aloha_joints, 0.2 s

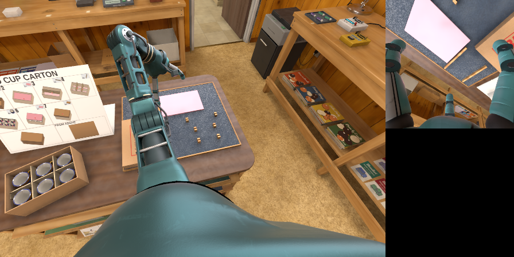R joints -8 58 69 -50 -109 -115, 654 -15 169, 13 -9 -99, -17 98 -11, 148, tips 0 -91 149, 78 45 149, -78 45 149. Torso joints 496. Base. Camera 99 -16 658, 54 -13 -83, -23 -97 0
[-0.139, 1.014, 1.207, -0.866, -1.906, -2.004, 1.00, 0.000, -0.091, 0.149, 0.078, 0.045, 0.149, -0.078, 0.045, 0.149, 0.496, 0.000, 0.000, 0.000]

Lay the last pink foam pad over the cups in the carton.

[-0.099, 1.133, 0.915, -0.889, -1.885, -1.885, 1.00, 0.000, -0.090, 0.149, 0.078, 0.045, 0.149, -0.078, 0.045, 0.149, 0.496, 0.000, 0.000, 0.000]
